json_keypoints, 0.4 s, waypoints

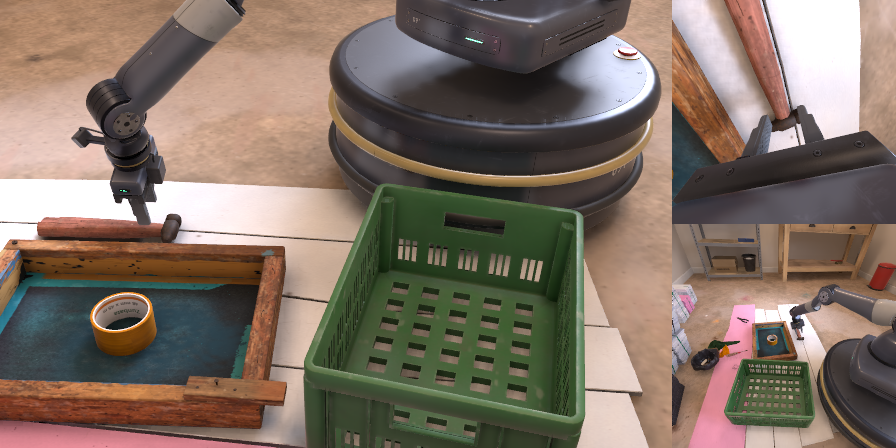R 591 -247 76, -19 -21 -96, -68 -67 28, 40. Camera 1054 729 769, -55 -60 -58, -74 68 0
{"arm": {"points": [613.5, -222.3, 191.0, 611.5, -227.3, 67.5, 570.8, -267.5, 84.1]}}

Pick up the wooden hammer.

{"arm": {"points": [611.4, -226.8, 150.1, 609.5, -231.7, 26.5, 568.3, -271.5, 43.1]}}
